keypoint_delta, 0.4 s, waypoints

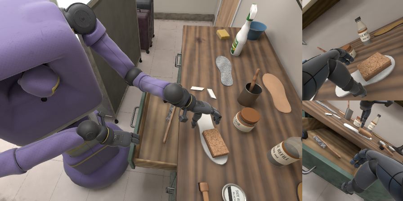R -120 655 283, 4 98 19, 99 -1 -13, 55, tips 17 5 105, 26 75 106, 7 75 106. L 199 576 318, 21 96 -20, -97 18 -16, 76, tips 17 6 105, 26 -86 106, 7 -86 106. Camera 834, -2 80 60, 100 3 0

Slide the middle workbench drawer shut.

R465462443496500503505499502t500499500i500500500m500500500 L393506544551507525533472508t500500500i500500500m500500500
